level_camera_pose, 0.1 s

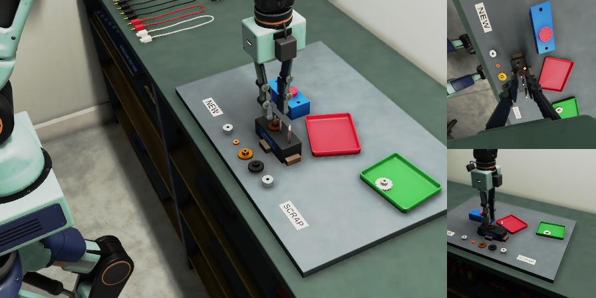R 49 653 841, 0 100 0, 90 0 44, 21. Base. Camera 761, -5 67 74, 100 7 0
R512663460500600500590500544021 B500500500

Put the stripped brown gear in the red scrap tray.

R512663460501600500590499544021
